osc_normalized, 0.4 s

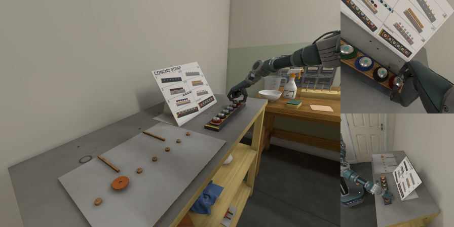R 379 -752 32, 0 1 -100, 98 -22 0, 14, tips 17 27 106, 18 66 108, 6 45 63, -10 43 56, -22 42 51. Base. Camera 283 194 352, 47 -80 -37, -88 -47 -9

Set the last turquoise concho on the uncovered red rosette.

[0.002, -0.010, -0.016, 0.000, 0.000, 0.000, 1.00, 0.000, 0.000, 0.000, 0.000, 0.000, 0.000, 0.000, 0.000, 0.000, 0.000, 0.000, 0.000, 0.000, 0.000, 0.000, 0.000, 0.000, 0.000]
